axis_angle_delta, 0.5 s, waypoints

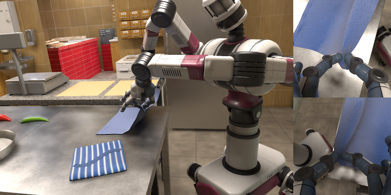R 343 -319 98, 27 62 -74, 84 -52 -13, 1, tips 0 -13 144, 23 77 145, 0 6 144, -23 78 145. L 557 -121 100, -20 -53 -83, -85 52 -12, 1, tips 0 12 146, 23 -85 142, 0 -7 147, -23 -79 145. Camera 1024 667 446, -50 -80 -32, -83 55 -8

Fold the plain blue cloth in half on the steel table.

right position: 2.5 -2.5 -2.6; rotation: -0.79 -0.61 0.01 6.7; gripper: 0.0; thumb: 0.0 0.6 -0.2; index: 0.0 0.0 0.0; middle: 0.0 -0.5 -0.1; ring: 0.0 0.0 0.0
left position: 2.6 -2.8 -2.6; rotation: -0.08 -0.99 0.12 12.2; gripper: 0.0; thumb: 0.0 -1.8 -0.9; index: 0.0 0.4 0.1; middle: 0.0 2.5 -1.4; ring: 0.0 0.1 0.1
